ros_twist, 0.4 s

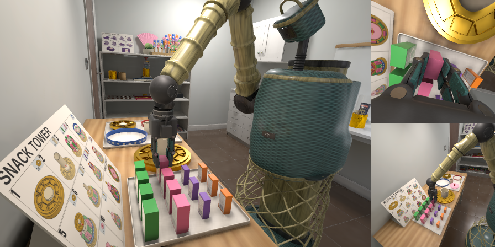R 695 -80 92, -1 0 -100, -96 29 0, 31. Camera 1007 442 400, -58 -76 -29, -80 60 5

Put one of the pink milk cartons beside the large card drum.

twist: {linear: {x: -0.102, y: -0.082, z: 0.128}, angular: {x: 0.00, y: 0.00, z: 0.00}}
gripper: {position: 0.029}
